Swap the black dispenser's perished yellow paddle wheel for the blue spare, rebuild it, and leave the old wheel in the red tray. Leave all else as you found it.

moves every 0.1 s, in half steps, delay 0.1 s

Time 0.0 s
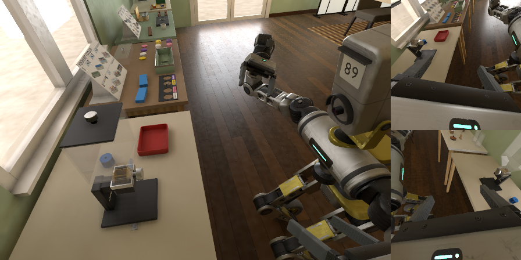C543 R549604408474548416409458504110e568644482 L550602289460542582588542521110e613637233

hold
B500500498
B501500491
B503500482
B504500473
L499500502 B505500465
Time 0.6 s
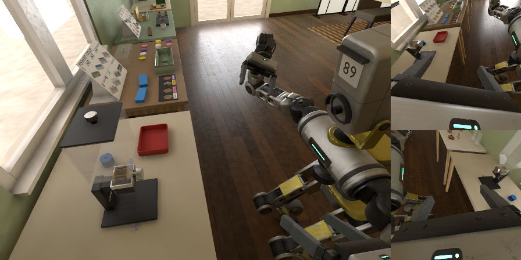C543 R550604411471548417410458507110e570644483 L546602291463542583589542518110e609637233

R502500501 B507500456
L499500502 B508500448
B509499441
B509499436
B510499430
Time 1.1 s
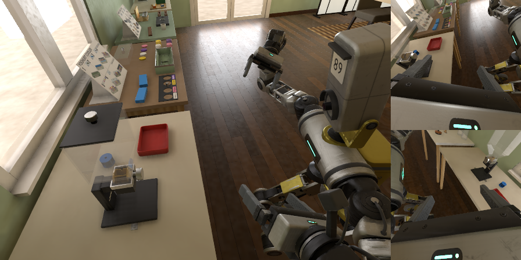C543 R555604422458548423412458522110e588644491 L532602305477542588591542504110e583637238

B511499426
L499500502 B512499422
B512499419
R502500501 B512499417
B512499416
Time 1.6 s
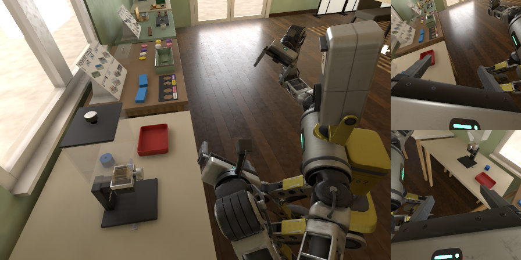C543 R568604439438548438421458545110e618644496 L513602333502542591588542478110e544637254

B512499417
B512499418
B512500421
B511500424
B510499428
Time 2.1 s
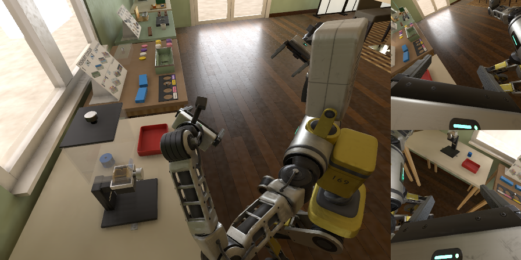C543 R589604453421548461441458568110e652644492 L502602371532542585576542450110e508637284

B510499432
B509499438
B508500446
R498500499 L500500497 B507500453
B506500461
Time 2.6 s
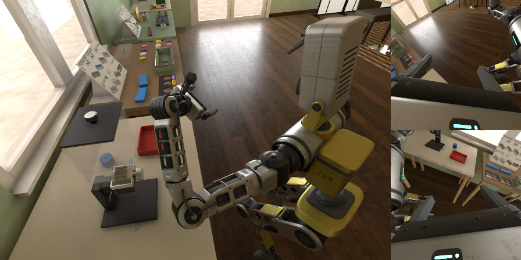C543 R606604459414548480458458580110e677644481 L502602399551542575563542434110e487637314

B504500469
R500500500 B503500478
B502500487
L500500497
B502500504
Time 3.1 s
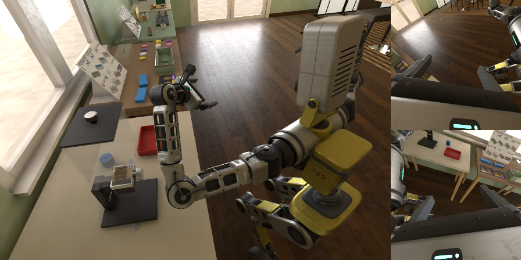C543 R612604460413548488465458584110e686644475 L504602409557542570557542429110e480637328

B504500512
L499500502 B506500520
R497500500 B509500528
B511500535
B513500542
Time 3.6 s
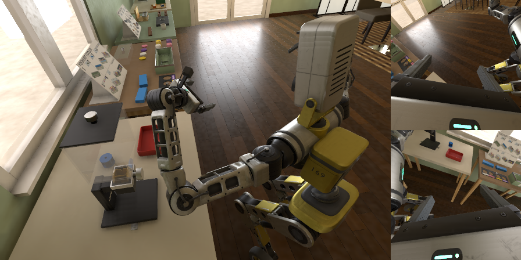C543 R606604462414548483461458582110e680644481 L501602405553542574561542432110e482637323

B515501549
L500500497 B518501555
B519501561
R499500502 B521501566
B522502571
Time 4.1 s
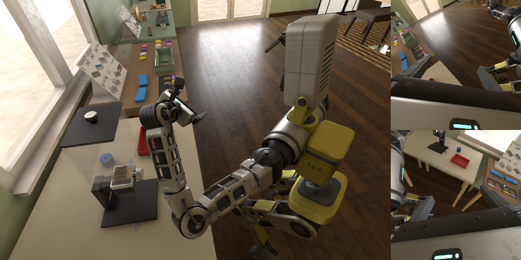C543 R580604468419548465444458571110e653644500 L490602390536542583574542447110e488637308

B523502575
B524502578
B525502581
B526502583
B527502585
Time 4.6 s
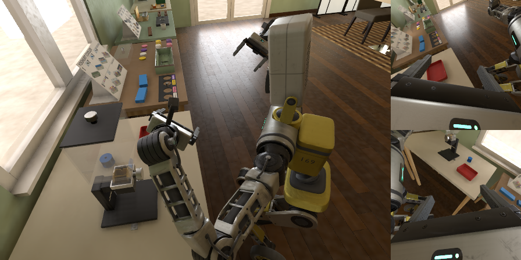C543 R546604467433548444426458553110e607644518 L481602366511542590586542470110e502637287

B527502585
B527502585
B526502584
B526502583
B525502581
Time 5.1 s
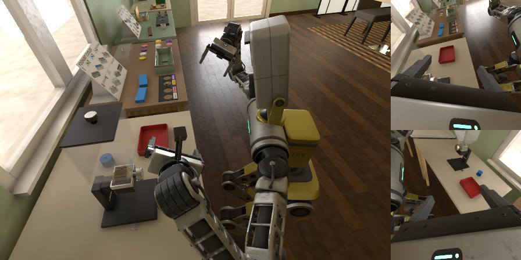C543 R509604455453548426413458527110e552644522 L480602339483542589591542498110e524637270

B524502578
B523501574
B522501570
B520501565
B519501560
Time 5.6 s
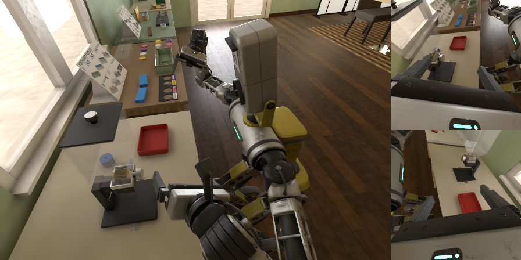C543 R482604435476548416409458502110e504644511 L486602316459542581588542523110e548637262

B517501554
B515501548
B513501541
L500500500 B511500534
B508500527
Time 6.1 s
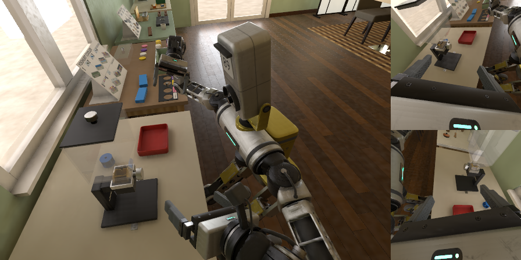C543 R468604418491548413411458486110e474644496 L493602301445542572582542539110e565637260

R502500501 L499500502 B505500519
B503500511
R502500501 L499500502
hold
hold
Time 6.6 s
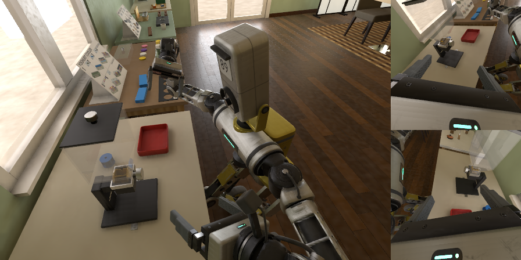C543 R465604413496548412411458481110e465644490 L495602298441542569580542543110e570637260

hold
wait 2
R498500499500500497500
R495502493501502493500e494502495
R493504486502504488500e484498484
R490508478503506484500e480502480
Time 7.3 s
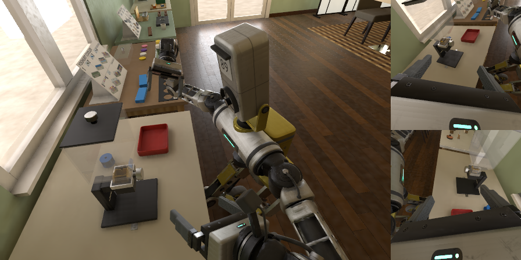C543 R465604413496548412410460482110e464644489 L495602298441542569580542543110e570637260

R486510470504508477500e477498475
R485510462505510473500e470496467
R486512454507512470500e467494462
R488516446510516466500e465488455
R490520437514518465500e463482448
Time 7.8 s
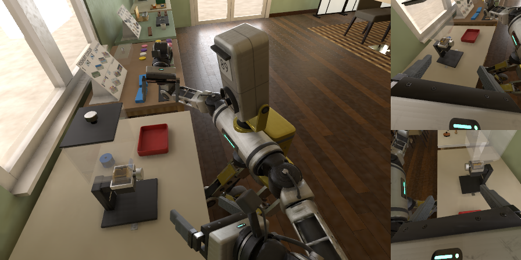C543 R461607403501553415402484489110e457643482 L495602298441542569580542543110e570637260

R495522428517520464500e462476442
R500524422520524464500e460470438
R504528417523528467500
R509532414526532472500
R514536415529536478500
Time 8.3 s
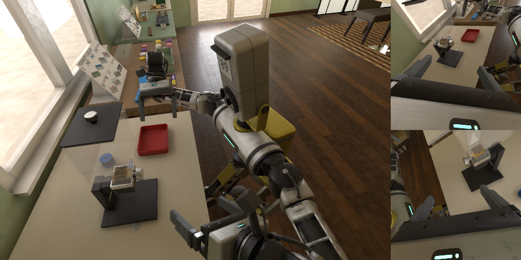C543 R460613385503566425401514508110e448636466 L495602298441542569580542543110e570637260

R515540416528542485500e485438422
R517544420526546491500e494434427
R515546426524550496500e502430426
R511546434523552504500e509430424
R505544444519554511500e518428426
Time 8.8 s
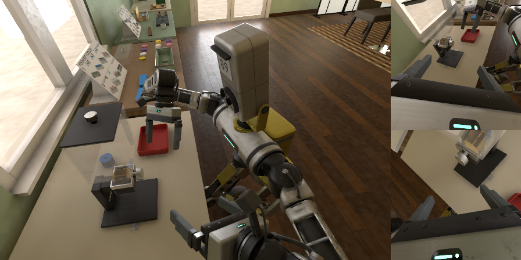C543 R465625361484584448418518554110e444620445 L495602298441542569580542543110e570637260

R497542453513554519500e525430432
R491538461506554524500e531434438
R484534469501550527500e535440443
R478526476498546530500e538444448
R474518484494542532500e541448454
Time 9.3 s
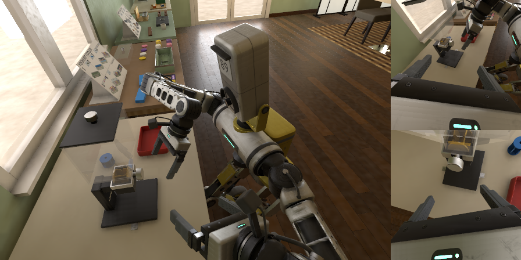C543 R463636350448581472451499587110e451602427 L495602298441542569580542543110e570638260

R473512488491538532500e540456458
R475506492490532531500e537462466
R475500495490526528500e534468471
R478498498491520524500e529474478
R483496499492514519500e524482484
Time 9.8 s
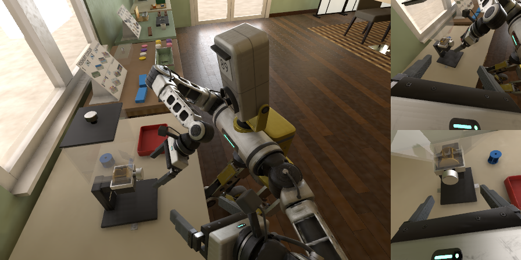C543 R456638348422561486481497598110e461591417 L495602298441542569580542543110e570637260

R487496500493510515500e517488489
R493498499496506507500e511492493
hold
R500500500
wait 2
R486500491499500502460
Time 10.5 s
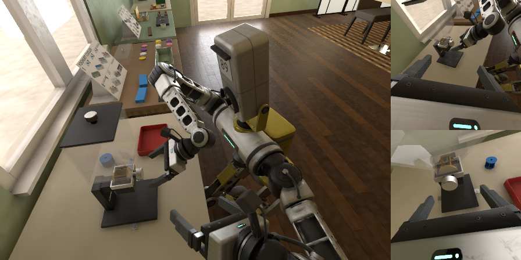C543 R453637348416553490488500599110e465588414 L495602298441542569580542543110e570638260

R473500483499500502460
R466500482500498500460
R468500486500498500484
R472500492
R481500495
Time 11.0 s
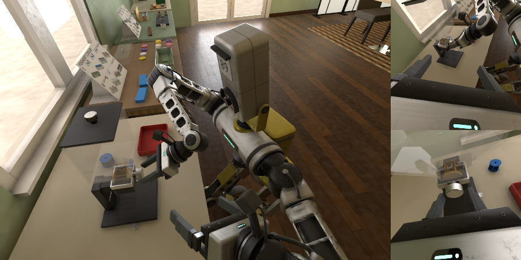C543 R447637344416553489487500599055e464589414 L495602298441542569580542543110e570638260

R488498498
hold
R500500500
hold
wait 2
R500500500500500500460 L500500500500500500476
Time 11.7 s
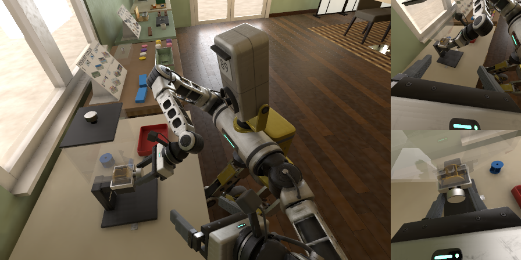C543 R444637344416553489487500599055e463590414 L495602298441542569580542543110e570638260

R500500500500500500460
R500500500500500500460
R500500500500500500490
R507500501500500500490
R517500501500500500490
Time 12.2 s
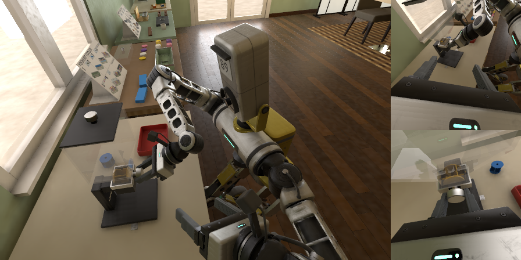C543 R444637344416553488487500599038e463590414 L495602298441542569580542543086e570638260

R533500504 L492504504501502498500
R546500507 L479510509505504497500
R555500507e528478485 L459520518508508494500
R557500506e543466483 L438532527512512492500
R555500507e540472484 L424540535515516489500
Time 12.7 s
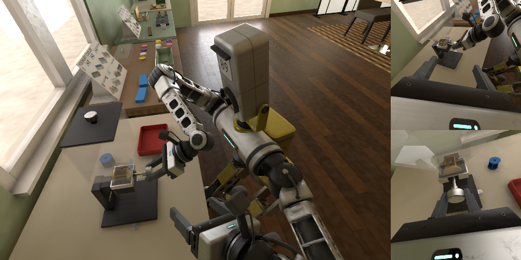C543 R454637345416553488486501599038e466588412 L491605300445541572583538541086e566639259

R547500506e532480487 L417544537517516486500
R536514504e533480489 L414542537519516487500
R523538504500500497500e523492482 L414542537519516487500
R509566502502500491500e497514479 L414544537517518489500
R496588499503500481500e473534480 L411544538517518489500
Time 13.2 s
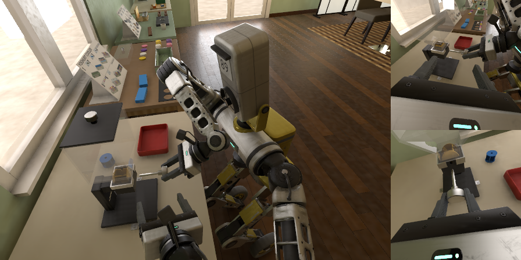C543 R465641346416553488487501599038e475582408 L469615310461534586592522532086e543645261

R480594496504500477500e459542487 L412542536519516487500
R463588495504500477500e449548496 L414542537517516486500
R450570494503500481500e444552508 L415542539516516487500
R444550495500500487500 L417540540516516487500
R448530493501500493500 L432536550513512490500
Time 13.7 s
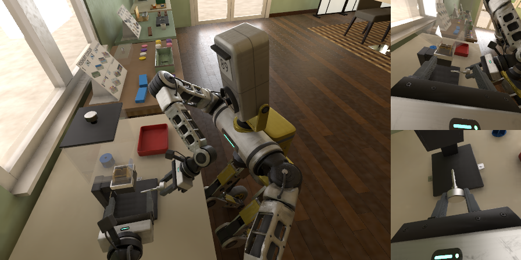C543 R459662345426566491487500599038e465593405 L448626319478524595598508520086e519650272

R458518494501500496500 L453528568508506494500
R470512496 L472522573504502498500
R484514497 L484516572
R496512499 L490512562
R500508500 L496508549
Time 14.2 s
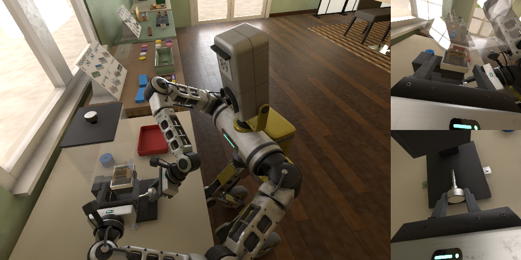C543 R448669344430571491487500599038e459598407 L434634337488517598599500512086e507653282

R500506500 L497506534
L498504522
L498502512
hold
hold
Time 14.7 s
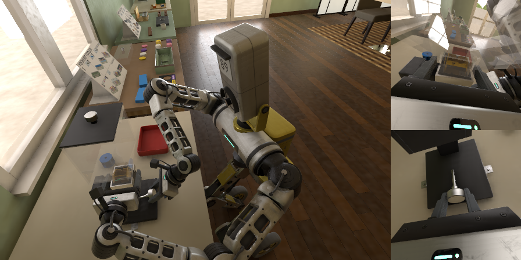C543 R448671344429570491487500599038e459599407 L433636345487517598599501513086e506655285

hold
R500500500500500500520 L501500498500500500460
L500500500500500500460
L500500500500500500460
L502500501501500498490
R509492502 L500496500501500498490
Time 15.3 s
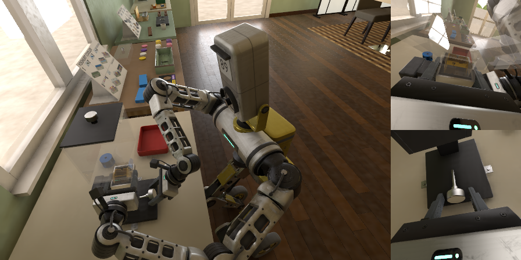C543 R448671344429570491487500599058e459599407 L433636345487517598599501513066e506655285

R520480504 L500490500498500499490
R532466509500494500500 L502478501500500500500
R540454518499486502500 L503466500
R535454530499478502500 L501454498
R520464535499468504500 L501438498
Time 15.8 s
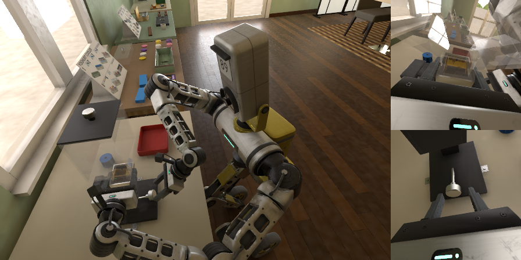C543 R454664346430570487482500598058e461595410 L433633345487518598599500513066e505653285

R508472538499464504500 L499436476500498500500
R503474539499462504500 L500446438500492500500
R497466534497462503500e491494604 L500462403502488501500
R487454525497462503500 L499474392502488501500
R480444520496462505500 L501482393502490501500
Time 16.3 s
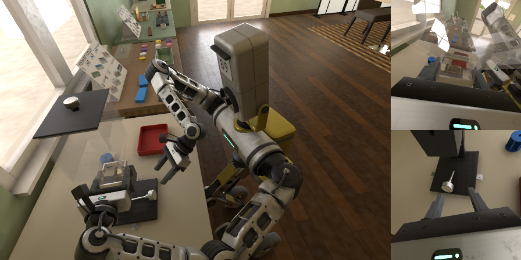C543 R457655355435567464452501588058e458591433 L433619333483518597598500518066e506645282

R479442519495462506500 L501486399500490500500
R479442516495462506500 L501488409500490500500
R478446513496462505500 L497488422500490500500
R476448506496462505500 L499490436500492500500
R476454501496462505500 L500492450500494500500
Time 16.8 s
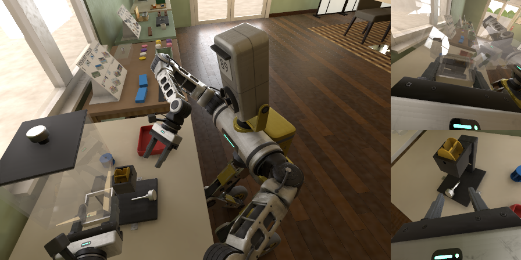C543 R451640360449563441424501566058e458598461 L433616308474517595596500527066e508637279

R475460492496462505500e505530541 L500494466
R473464485497462503500e499524523 L498496477498498499500
R472470477496462502500e489524504 L499498489
R472476468496460502500
R470480464499460502500 L500500500
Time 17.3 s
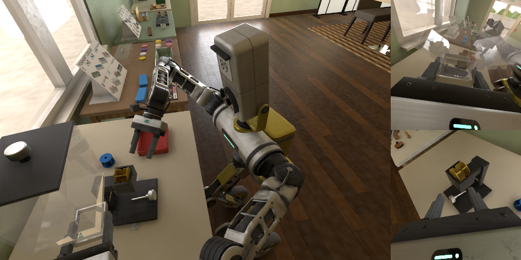C543 R444630357472559425407501536058e458606470 L433615299471517594596500530066e507631280

R470482462499460502500
R472484461499462502500
R474486465499466502500
R479488472497470503500
R482490477497476503500
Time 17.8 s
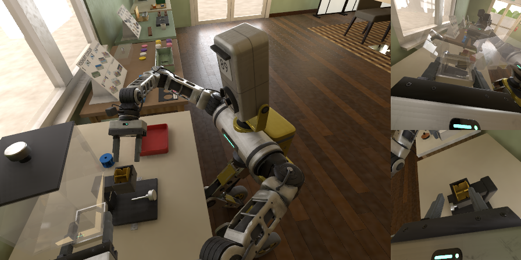C543 R436625347499558419400501502058e450613460 L433615299471518594596500530066e507631280

R487492484499482502500
R493494489500490500500
R497496495500494500500
hold
R500500500
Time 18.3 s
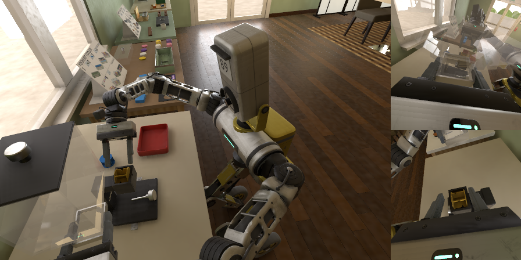C543 R433623343511558419401500487058e447615453 L433615299471518594596500530066e507631280

hold
hold
R501512493500502500500
R502522486
R501530483
R500532484498502499500
